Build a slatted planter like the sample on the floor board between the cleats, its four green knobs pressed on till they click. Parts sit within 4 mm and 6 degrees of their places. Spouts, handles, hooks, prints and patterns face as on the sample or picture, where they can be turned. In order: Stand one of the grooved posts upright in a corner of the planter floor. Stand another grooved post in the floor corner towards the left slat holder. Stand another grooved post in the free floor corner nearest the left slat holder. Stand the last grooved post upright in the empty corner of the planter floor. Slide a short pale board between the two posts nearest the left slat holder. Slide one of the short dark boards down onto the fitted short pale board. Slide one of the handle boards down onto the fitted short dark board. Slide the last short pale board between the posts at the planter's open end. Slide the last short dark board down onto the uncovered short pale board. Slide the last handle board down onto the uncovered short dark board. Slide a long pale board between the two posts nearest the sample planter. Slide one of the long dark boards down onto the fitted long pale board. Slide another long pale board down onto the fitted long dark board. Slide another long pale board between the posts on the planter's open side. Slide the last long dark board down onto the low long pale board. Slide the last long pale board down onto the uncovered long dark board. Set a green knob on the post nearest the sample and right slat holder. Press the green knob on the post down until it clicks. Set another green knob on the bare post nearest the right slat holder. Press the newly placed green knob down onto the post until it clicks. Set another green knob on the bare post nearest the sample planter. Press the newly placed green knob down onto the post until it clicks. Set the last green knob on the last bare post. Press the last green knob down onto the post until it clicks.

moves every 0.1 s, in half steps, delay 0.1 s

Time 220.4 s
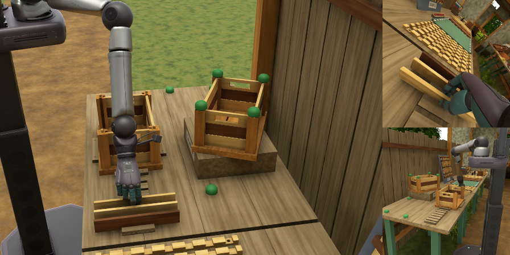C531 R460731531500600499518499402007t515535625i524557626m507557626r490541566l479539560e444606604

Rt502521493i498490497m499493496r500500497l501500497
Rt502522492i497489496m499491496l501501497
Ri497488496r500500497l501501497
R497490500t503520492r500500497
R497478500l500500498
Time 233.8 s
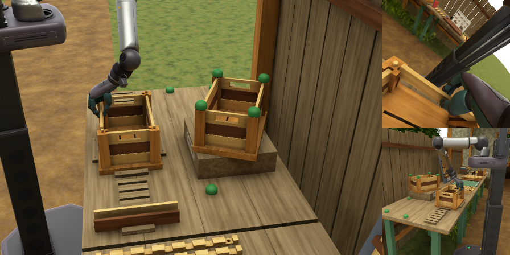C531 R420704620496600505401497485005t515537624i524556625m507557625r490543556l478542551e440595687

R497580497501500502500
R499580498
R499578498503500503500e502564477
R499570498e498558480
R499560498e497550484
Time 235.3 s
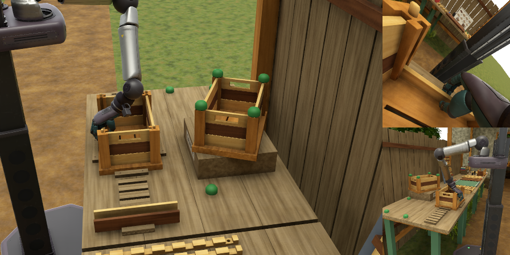C531 R420729619494600506401495485014t515532624i524561625m507561625r490542557l478541551e441613680

Rr500499504l501499505
Rm500501500
Rr500500502
Rr500500502l500500502
hold
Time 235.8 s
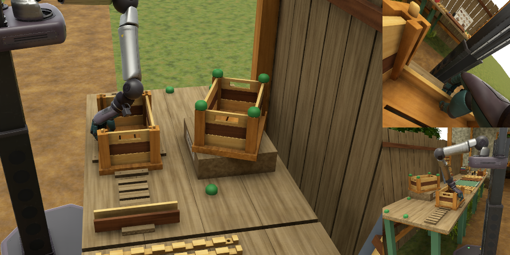C531 R420729619494600506401495485015t515532624i524562625m507562625r490541563l478540558e441613680

Rr500500502l500500502
R499494498t500497500i500503500m500503500r500500502
R499484498
R500460494502496499500r500500502
R502432487502490499500
R507404478500480497500
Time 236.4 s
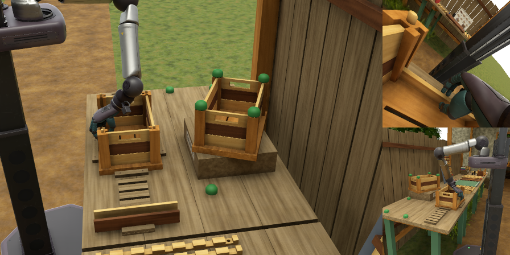C531 R421724619494600507402496483021t515529624i524565625m507565625r490541566l478540559e441608682

R511384470499472498500e492422539
R515374460499466498500e487420540
R517372453499462498500e483424539
R521378442499460498500
R524390434499458498500
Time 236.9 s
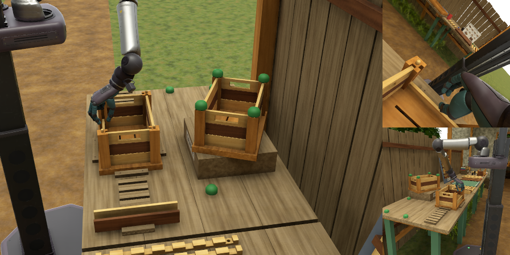C531 R424699611495600505408497461021t515529624i524565625m507565625r490541566l478540559e439592688

R529410421499458498500
R534428409499458498500
R540446396500458497500
R543464382500458497500
R547480374500458497500e539500426
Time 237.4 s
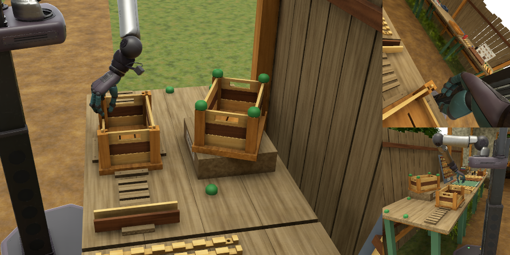C531 R431685592495600504423499436021t515529624i524565625m507565625r490541566l478540559e443584683

R551490367499458498500
R552496365497458497500
R553498363497458497500
R552504365497458497500
R552510365499458496500
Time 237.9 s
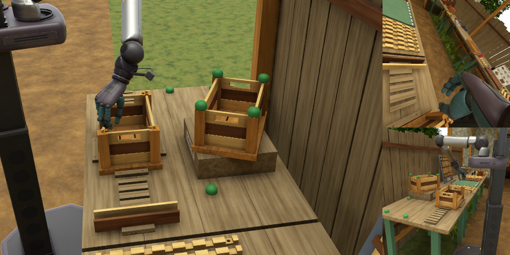C531 R442683565495600502446499416021t515529624i524565625m507565625r490541566l478540559e450584663

R550522372499458496500
R546534377499458496500
R545548384499456496500
R543564391499458496500
R541578395499458496500
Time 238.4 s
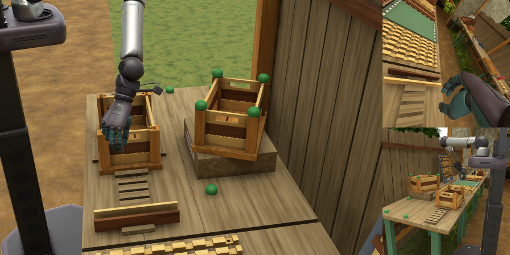C531 R452691540497600501473500404021t515529624i524565625m507565625r490541566l478540559e453585636

R539592402499458496500
R536602407499458496500
R536608410499458496500
R533604416499460496500
R531596423499464496500
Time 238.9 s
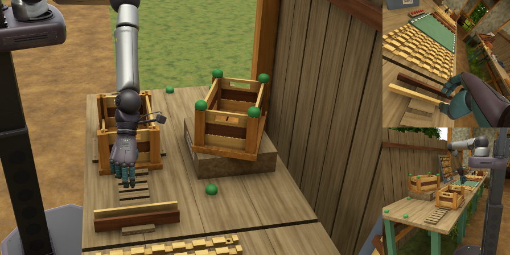C531 R460711520498600500503500400021t515529624i524565625m507565625r490541566l478540559e448597610

R524578436499470496500
R517558456499478496500
R510536475499486496500
R505518490
hold
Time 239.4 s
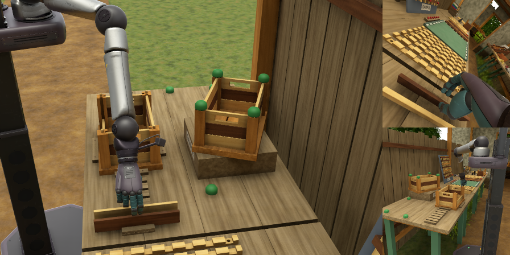C531 R463722510500600499518499402021t515529624i524565625m507565625r490541566l478540559e440607596

hold
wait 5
R498498504
hold
hold
R498498501
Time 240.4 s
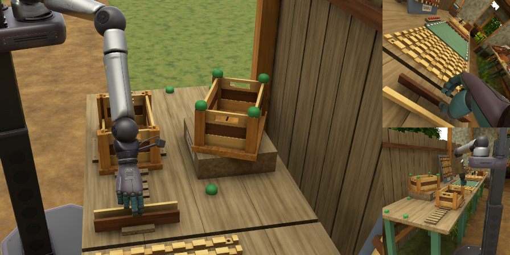C531 R464723510500600499518499402021t515529624i524565625m507565625r490541566l478540559e440607596

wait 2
R497508500
R496520498503500500500
R496534498
R496542498t500505500i500495500m500495500
R497540500
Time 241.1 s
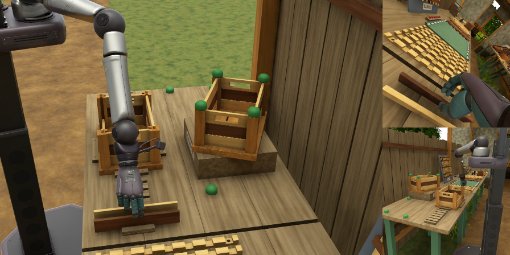C531 R464726510500600500518500402021t515529624i524565625m507565625r490541566l478540559e438612596

R497532503t500505500i500495500
Rt500505500i500494500m500495500
Rt500504500i500495500m500495500
Rt500504500i500494500m500495500
Rt500503499i499497499m499499499
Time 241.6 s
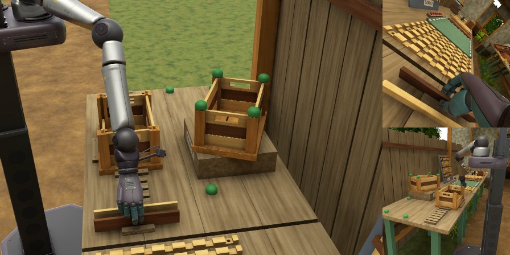C531 R463731510500600500518500402008t515535625i524557626m507557626r490541566l478540559e436617596

Rt501511496i498494498m499496498r500500498l501500499
R498500501t502519493i497492496m499493496r500500497l501500497
Rt502521492i498490496m500492496
Ri498489496m500491496r500500497
R497492500r500500497l501500498
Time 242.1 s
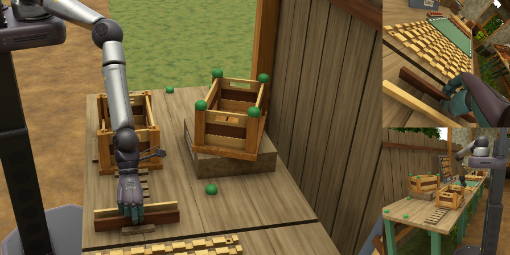C531 R464731510500600500518500402005t515537624i524556626m507557625r490541564l479540557e436617596

R497480500m499491496l501501498
R495458504499502498500r500500497l500501498
R494432511499506498500
R490410525502512499500r500501497l500500498
R483396539502518499500
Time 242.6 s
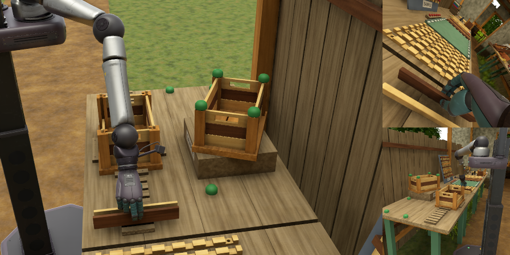C531 R463725511500600499516499401005t515537624i524556626m507557625r490540560l479541554e440607597

R475390554504526499500r500501497l500501498
R470392569504534499500
R465392578506542498500
R462394587505546496500r500501499l500500499
R459398589505548496500e533438625
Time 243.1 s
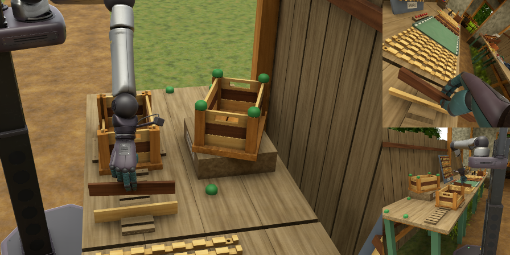C531 R458703523502600502495502400005t515537624i524556626m507557625r490542557l478542552e449586613

R458404592506548498500
R457414596506548498500
R455424600507548496500
R452440606507548496500
R449452611506548498500
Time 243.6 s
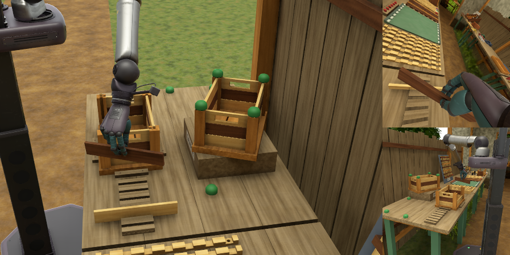C531 R450686542506600504463506407005t515537624i524556626m507557625r490542556l478541551e452576637

R448466617506548498500
R446478624506548498500
R445488628505548496500
R443496629506548498500
R442502628506546498500e475496599
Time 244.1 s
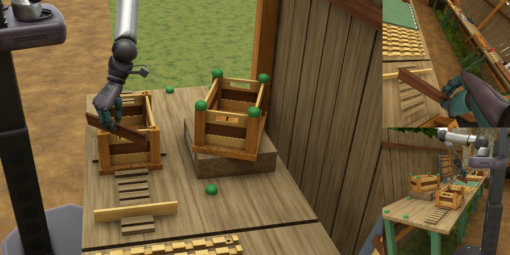C531 R440680567510599505435511425005t515537624i524556626m507557625r490542556l478541551e450572659

R442506628507548496500e471496592
R442510628507546496500e469494586
R443512629507548496500e465490578
R445516628506546498500e464486571
R445518628506548498500e463484567
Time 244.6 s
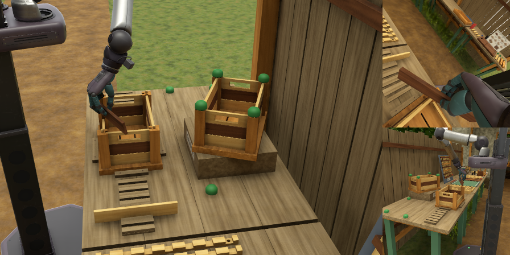C531 R429682594515599505414516451005t515537624i524556626m507557625r490542556l478541551e443571677

R447520621506544498500e465484557
R450518607506540498500e469484546
R460516585506532498500e476486534
R472512562504524499500
R483506539
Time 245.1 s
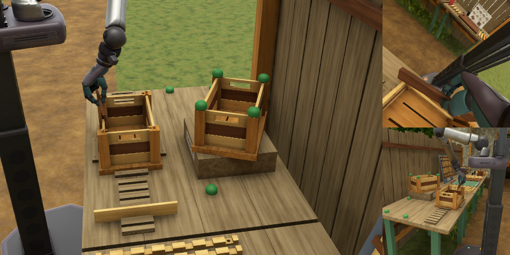C531 R420686616518598503404519477005t515537624i524556626m507557625r490542556l478541551e437568687

R492502518502508499500
hold
R497500500
hold
hold
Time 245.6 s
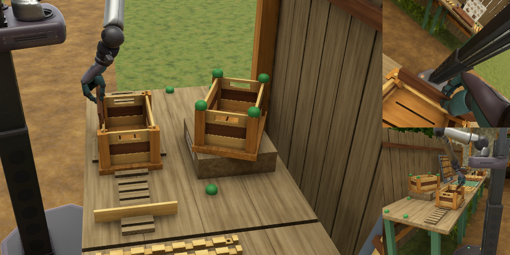C531 R419686620519598503404519482005t515537624i524556626m507557625r490542556l478541551e436567687

hold
hold
R499500496
R498500494
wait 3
R502500499
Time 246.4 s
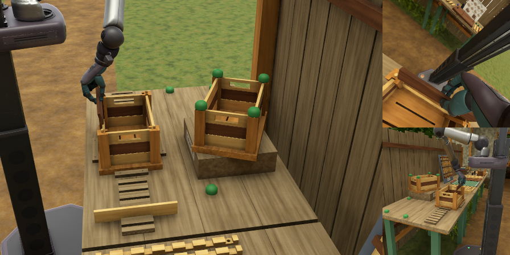C531 R418686619519598503404519482005t515537624i524556626m507557625r490542556l478541551e437567687

R503504500501502502500
R506508500
R506512500501504504500
R504514499
R502516499
